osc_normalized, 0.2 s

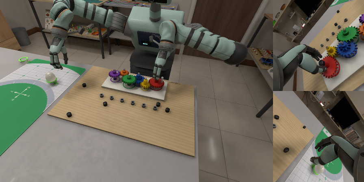R 634 -315 125, 0 0 -100, 100 -1 0, 28, tips 13 19 105, 20 60 105, 5 60 105. L 523 99 88, 0 0 -100, -100 0 0, 28, tips 13 -19 105, 21 -60 106, 6 -60 106. Base. Camera 1075 151 482, -71 -19 -67, -29 96 3

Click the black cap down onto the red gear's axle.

[0.000, 0.000, 0.000, 0.000, 0.000, 0.000, 0.29, 0.000, 0.000, 0.000, 0.000, 0.000, 0.000, 0.000, 0.000, 0.000, 0.007, 0.000, 0.065, 0.001, 0.015, 0.000, 0.30, 0.000, 0.000, 0.000, 0.000, 0.000, 0.000, 0.000, 0.000, 0.000, 0.000, 0.000, 0.000]
